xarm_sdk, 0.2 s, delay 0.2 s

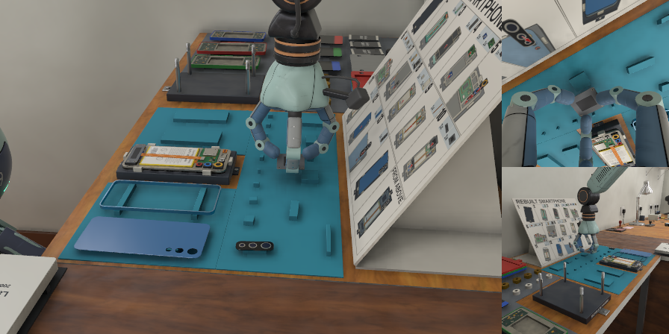R 531 -54 24, -1 -1 -100, -84 -55 1, 37, tips 0 -26 132, 22 13 132, -24 15 133. Base. Camera 559 -768 399, -11 87 -47, 99 12 0
arm.set_servo_cartesian([531.0, -54.0, 23.7, 179.2, -0.1, -56.8])
arm.set_gripper_position(221)
arm.move_thumb(0.0, -26.0, 132.3)
arm.move_index(21.9, 12.7, 131.5)
arm.move_middle(-23.8, 15.2, 132.7)
base.move(0.0, 0.0, 0.0)

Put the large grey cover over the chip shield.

arm.set_servo_cartesian([434.5, -38.1, 30.2, 177.5, -1.0, -59.1])
arm.set_gripper_position(199)
arm.move_thumb(0.0, -23.9, 131.4)
arm.move_index(21.7, 12.5, 131.4)
arm.move_middle(-21.5, 12.6, 131.5)
base.move(0.1, 0.0, 0.0)
